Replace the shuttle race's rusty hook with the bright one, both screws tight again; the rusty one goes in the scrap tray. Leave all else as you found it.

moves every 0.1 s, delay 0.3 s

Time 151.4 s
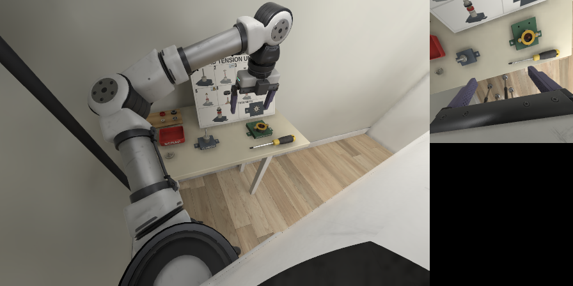C548 R528576356499599510598499521110e448545319 E473548

hold
B499498500
B497494500
B493487500
B489481500
B486475500
B483470500
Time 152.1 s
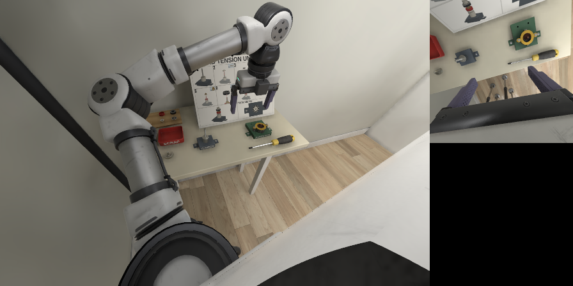C548 R529576356499599510598499521110e448545319 E473548

B481466500
B479462501
B478460501
B478459500
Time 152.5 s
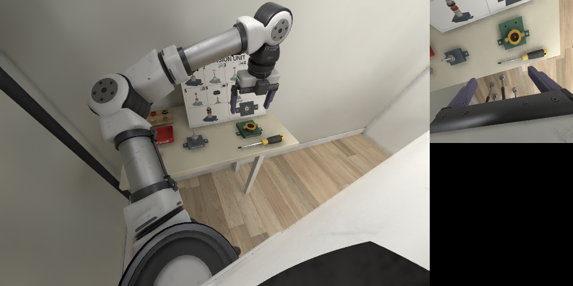C548 R534574355499599510598499521110e452543318 E473548

B477458500
B477459500
B478460500
B480463500
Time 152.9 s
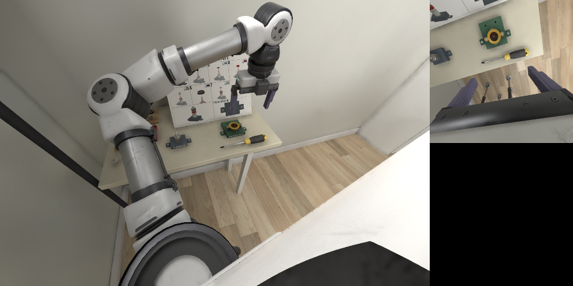C548 R535574355499599510598499522110e452543318 E473548

B482466501
B484471500
B486476500
B489482500
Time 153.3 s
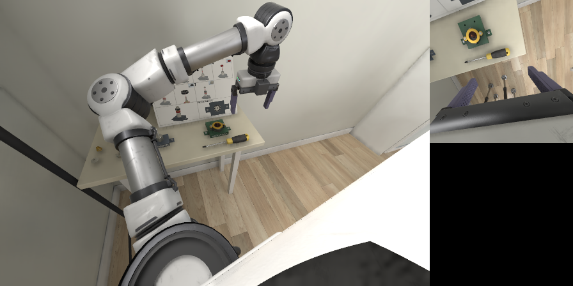C548 R533573356499599510598499522110e451542319 E473548

B493488500
B497494500
hold
hold
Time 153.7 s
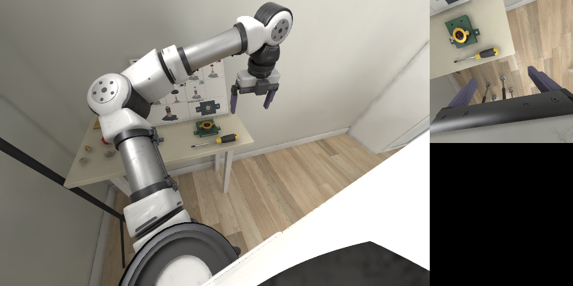C548 R535573353499599510598499521110e454542316 E473548

hold
hold
hold
E512498
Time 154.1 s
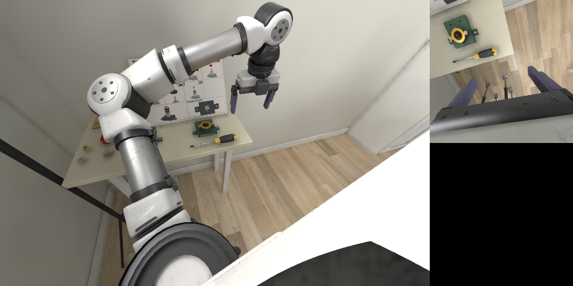C548 R531572354499599510598499521110e451541318 E473548

E538493
E570486
E592482
E594481
E575485
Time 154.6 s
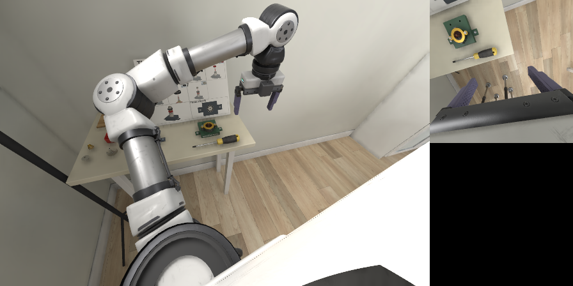C548 R534572354499599510598499519110e453541319 E476547

hold
hold
hold
hold
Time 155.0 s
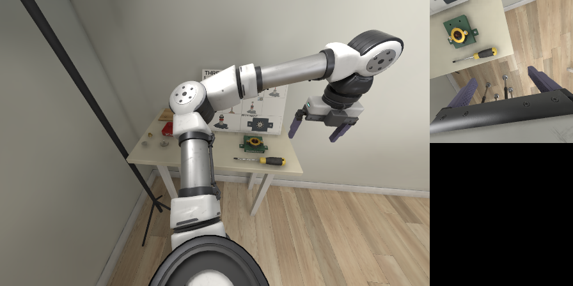C543 R573578334503599510598499483110e485547330 E497543

hold
hold
hold
R499501501500502501494
R498503502500505503482
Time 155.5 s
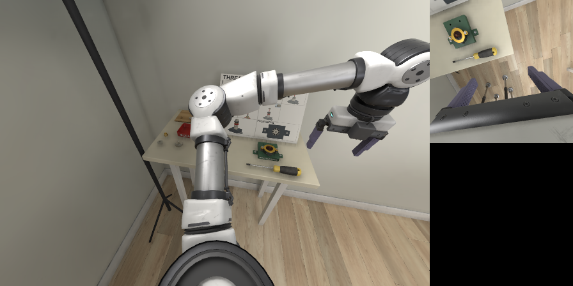C542 R588573323504599510596499473110e500542327 E501542

R497507503500510505500
R496511504500514506472
R495513505500516508500
R495514506500517509487
R495515506499517508500e503495498
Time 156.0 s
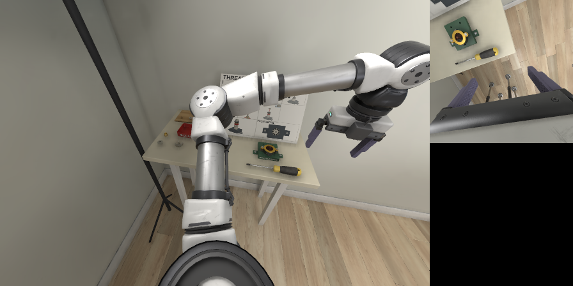C542 R587575323500600509594503466102e500543328 E501542

R494515506499517508492e501493497
R494514507498517508500
R495515507498517509492
R494515507497517509500e505503501
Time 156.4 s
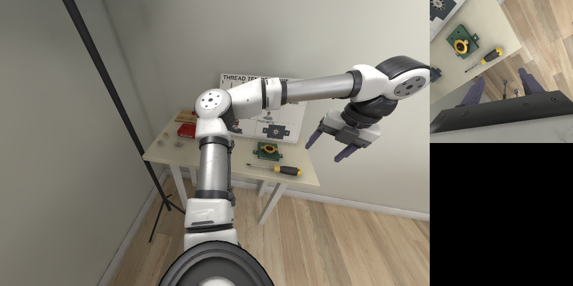C542 R585581326491599510582513444074e502544328 E501542

R494515506497517508492e503494498
R494515506497516508500e504495498
R494515507496516508494
R494515507495517509500
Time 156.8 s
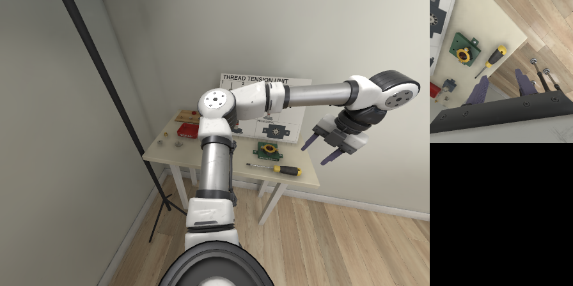C542 R582589332481598510562520424058e504547331 E501542

R494514507495517509500e506501500
R494514507495516508500e506494498
R494514507495516508500e506498499
R494515507494516509500
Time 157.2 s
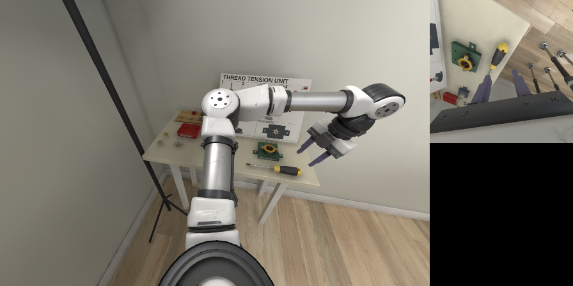C542 R579596335471595510539521410044e506548332 E501542

R494515507493515509500
R494514507493515508500e507498499
R494514507493515508500e507496498
R495513506493515508500e508502500
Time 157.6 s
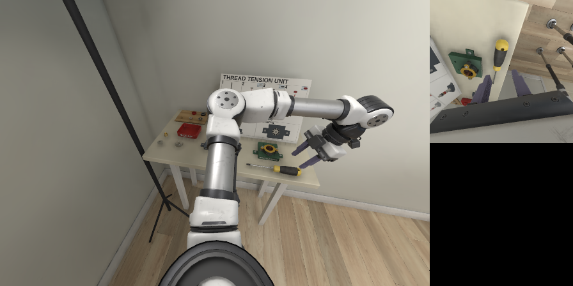C542 R577600335461592511514517403044e509545328 E501542

R496513504493514507500e507508502
R497510503494510506500e506502500
R498506501496506504500e505497498
hold
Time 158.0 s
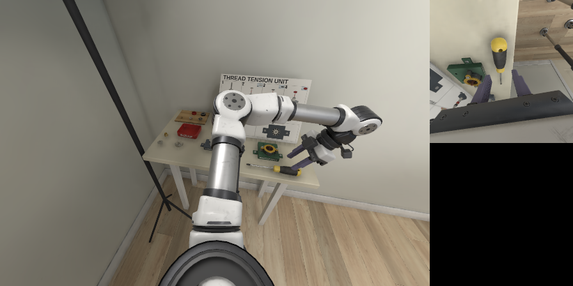C542 R575606338453588511490507401044e512546328 E501542

R500501500
hold
hold
R500503500500501500500
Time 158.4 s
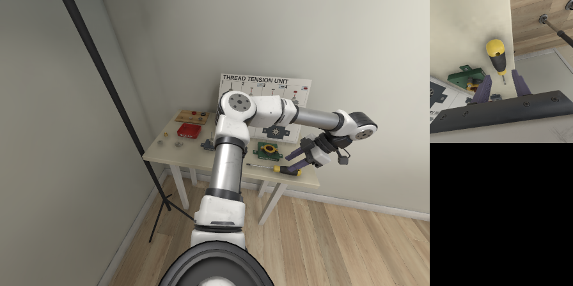C542 R574609338449585510480500402044e514546328 E501542

R501507500500502500500
R502513499500502500500
R503518499500503500500
R502519499
R501516500500501500500
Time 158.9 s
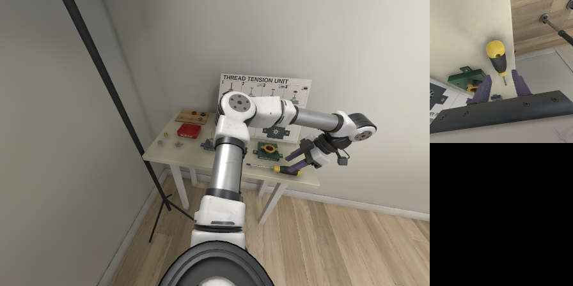C542 R574610338449585511479500402044e514547328 E501542

R500511500
R500506500
hold
R500501500
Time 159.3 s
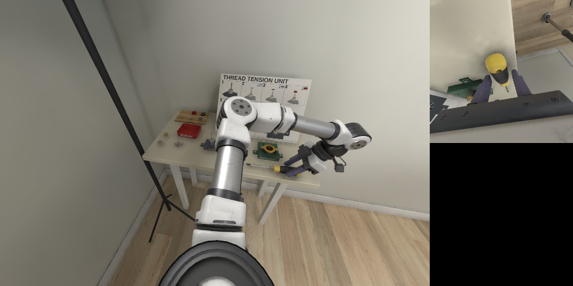C542 R575617338449585512476500403044e516550329 E501542

R500500500500500500460
R500500500500500500460
R500500500500500500460
R500500500500500500460
hold
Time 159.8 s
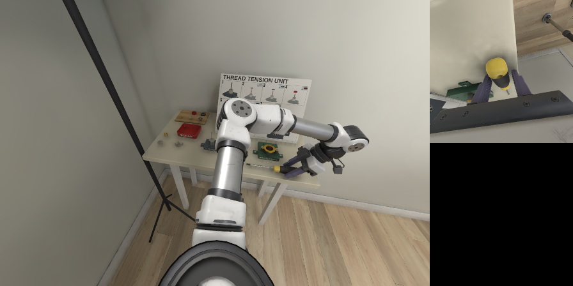C542 R575619338449585513476500403044e516551329 E501542

hold
R500499500
R500494500
R500488500
R500485500
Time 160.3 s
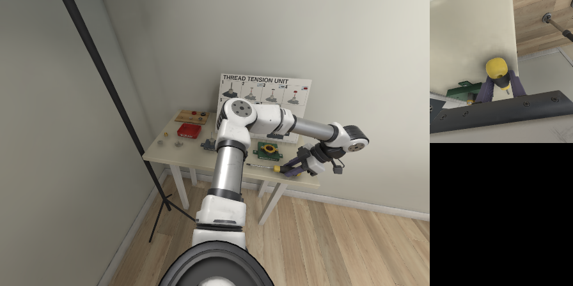C542 R575619338449585513476500403033e516551329 E501542

R500486500
R500491500
hold
hold
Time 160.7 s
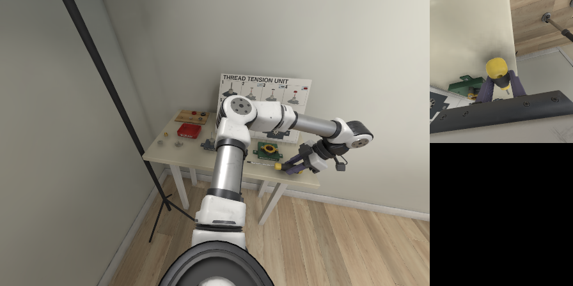C542 R575614338449585513476500403033e515549329 E501542

hold
R500497501502499499500
R500494502505497497500
R499490503509495495500
R497487505512493493500
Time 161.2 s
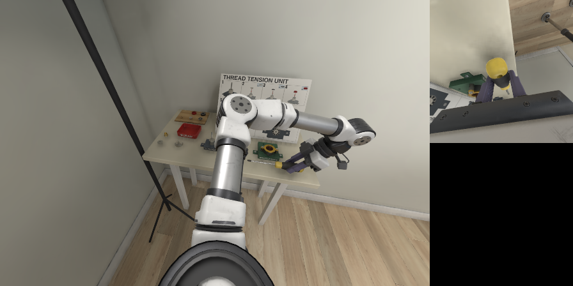C542 R575613338449585513476500403033e515548328 E501542

R496486508513492492500
R495485509513491491500
R494485509513490490500
R493485510513490489500
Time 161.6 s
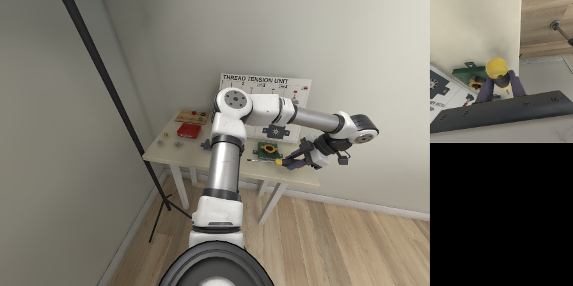C542 R574608340455587521485516402033e512544327 E501542

R493486511512491489500e477492497
R493486511512491489500e476503501
R493486511512491488500e476503500
R493486511511491488500e477499498
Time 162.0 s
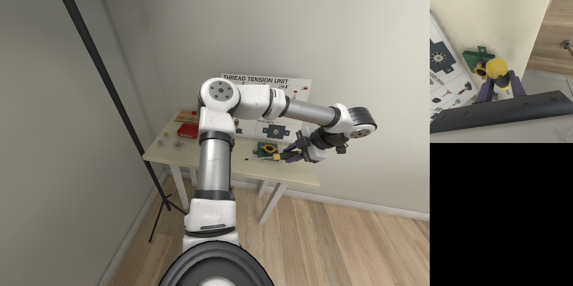C542 R571602344465588532502535406033e503538325 E501542

R493484511511491487500e477506500
R493484511511490487500e476510501
R492485511510490487500
R493484510509491486500
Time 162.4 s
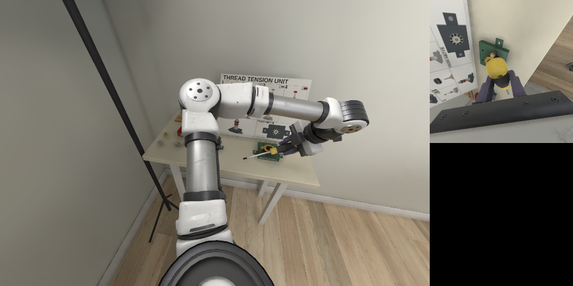C542 R569596349476587543522548415033e493538325 E501542

R494483510509492486500
R493483510509492485500
R493483510508491485500
R493483509507491485500
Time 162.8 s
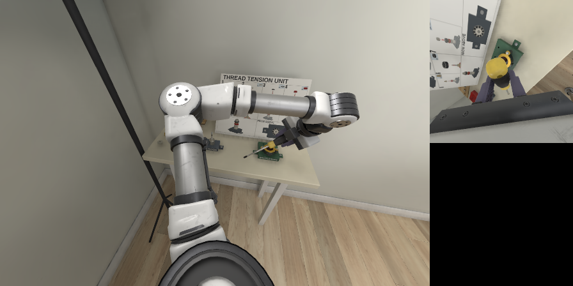C542 R565592356488584553544553427033e483542327 E501542

R494482509507492484500
R494482509507493484500
R494482509506493484500
R495482509506493483500
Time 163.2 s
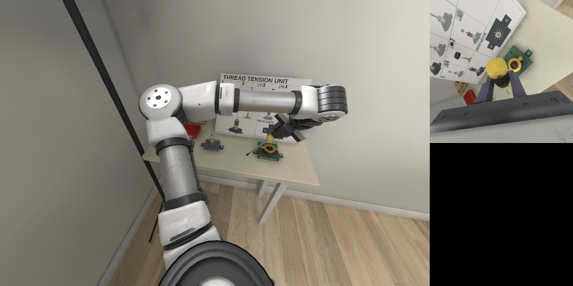C542 R562584360499579561564548440033e474542324 E501542

R494482509505493483500
R494482509505493483500
R494482509504493482500
R494484509504494482500e481518497
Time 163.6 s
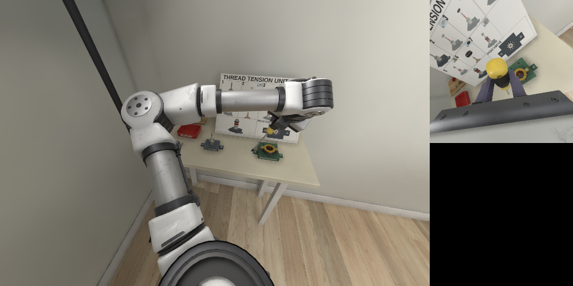C542 R560577364511572569580535451033e464545322 E501542

R494489508504495483500e483521498
R494496507503495484500
R497500505502497488500
R499503503501498492500
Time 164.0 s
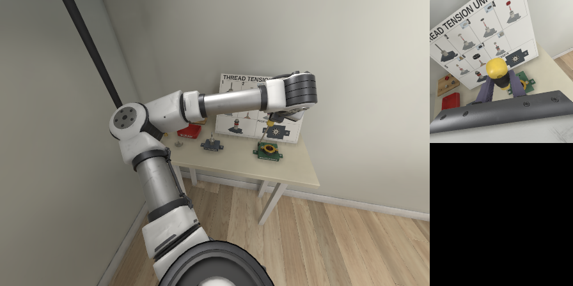C542 R558567365522563574591514461033e457548316 E501542

hold
hold
hold
R501504499500501500500
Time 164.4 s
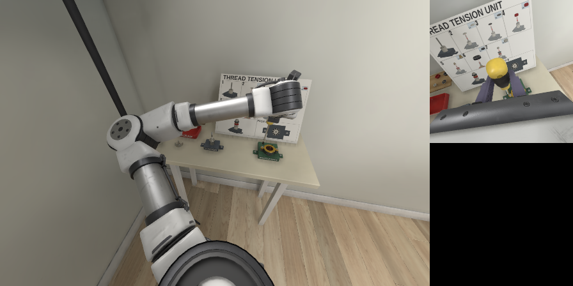C542 R557567367528557577594500465033e452556316 E501542

R502507499500502500500
R501507499500502500500
R500505499
R500503500
R500503500
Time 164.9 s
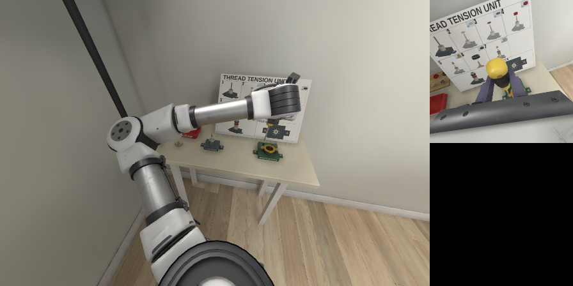C542 R557569366529557577593500464033e452557316 E501542

R500503500
R500503500
R500502500
hold
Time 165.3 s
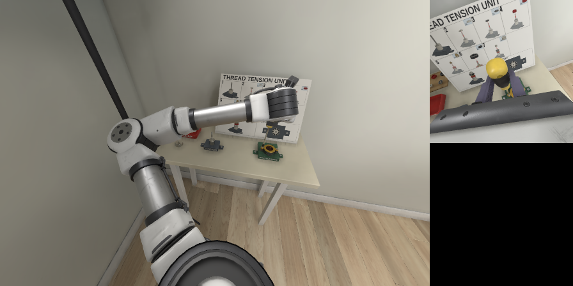C542 R557571366530557576593500463033e451558316 E501542

hold
R500502500500498500500
R500502500500494500500
R500502500499489500500
R500502501499485500500
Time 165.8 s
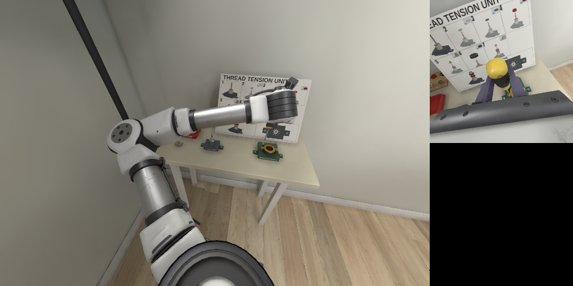C542 R557571366530557576593500463033e451559316 E501542

R499502501499482500500
R499502500500481500500
R499502500500481500500
R499502500499481500500
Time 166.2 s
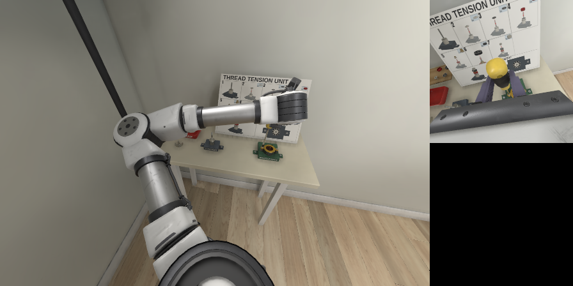C542 R557571366519557580597500477033e456554318 E501542

R499503501499481500500
R499503500499482500500
R499502500499487500500
R499502500499492500500
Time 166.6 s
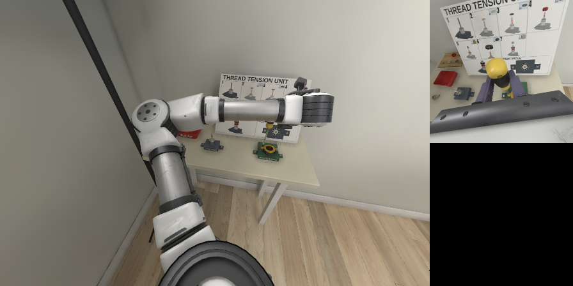C542 R556571367496557582600500504033e468548322 E501542

R499502500499498500500
R500501500499503500500
R500496500499505500500
R502490500499505500500
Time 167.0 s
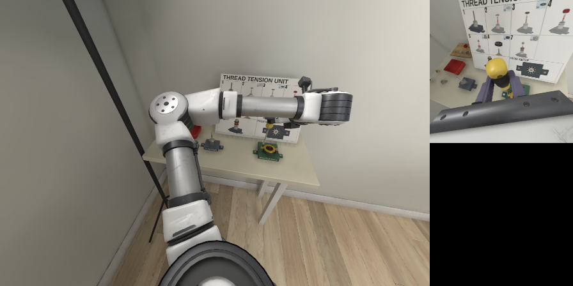C542 R556571366481557580597500523033e477545324 E501542

R508487499500510500500
R514490498500515500500
R517493497500517500500
R518496497500518500500
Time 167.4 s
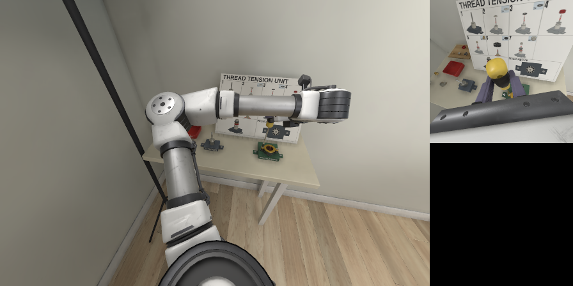C542 R556569366485558580598500518033e475545323 E501542

R519498496501519499500
R518500496501518499500
R517502497500517500500
R515503497500516500500
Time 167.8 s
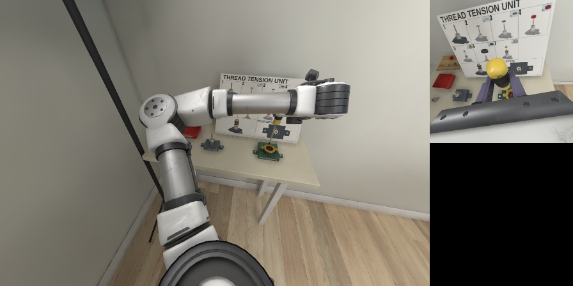C542 R563566365504558582600501494033e471546323 E501542

R511503498500512500500
R507502498500507500500
R504501499500503500500
hold
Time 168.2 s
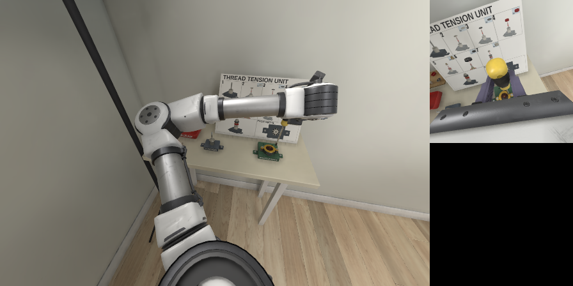C542 R570567364525557578595500469033e467551323 E501542

hold
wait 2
R500503499500501500500
R499507499
R499507500
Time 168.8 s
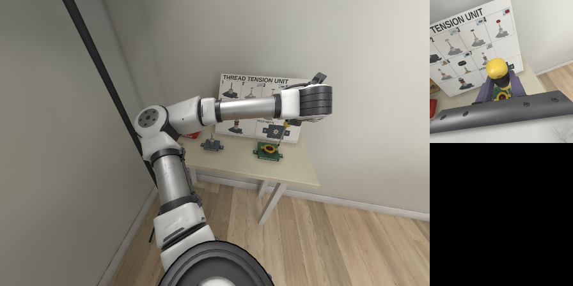C542 R572568363530557576593500463033e466553323 E501542

R500505500
R500504500
R500503500
R500503500
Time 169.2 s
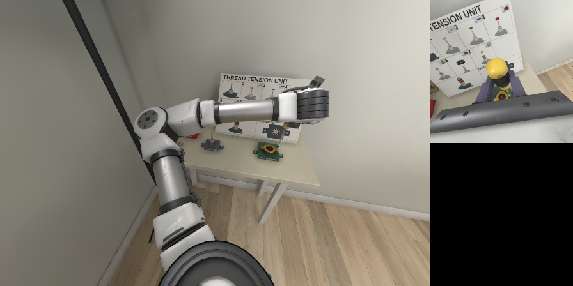C542 R572570363531557576593500462033e465554323 E501542

R500503499
hold
hold
R500503501
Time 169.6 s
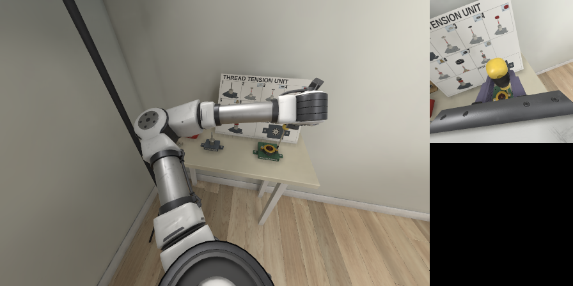C542 R572571363531557576593500462033e465555323 E501542

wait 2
R500501500
R500499500
hold
R500498500
R500499500
R500501500
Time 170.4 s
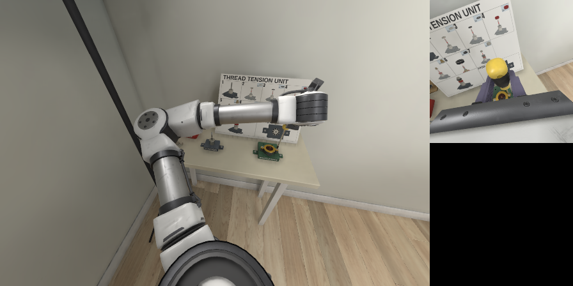C542 R572571363531557576593500462033e465555323 E501542

R500503500
R500503500
R500502500
hold
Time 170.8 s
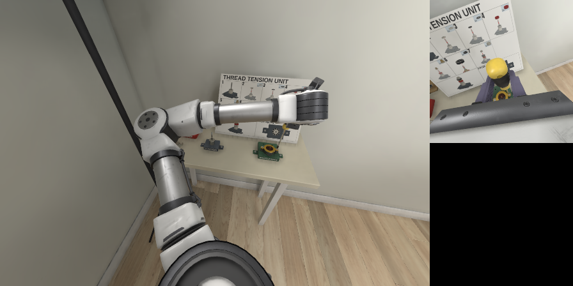C542 R572571363531557576593500462033e465555323 E501542

hold
R500501500500498500500
R500501500500494500500
R500502500499489500500
R500502500499485500500
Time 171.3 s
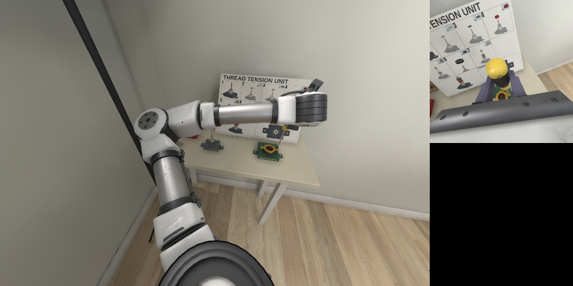C542 R572571363531557576593500462033e465555323 E501542

R499502500499483500500
R499502500499481500500
R499502500499481500500
R499502500499481500500
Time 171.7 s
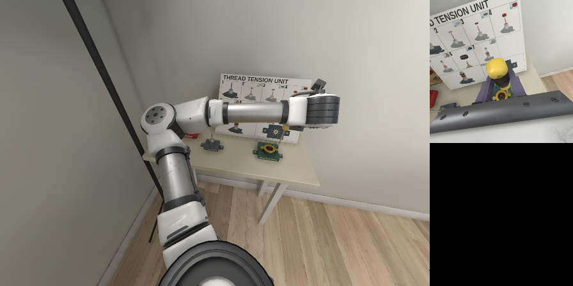C542 R572571363520557580597500476033e471551325 E501542

R499503500499481500500
R499502500499483500500
R499502500499487500500
R499502500499492500500
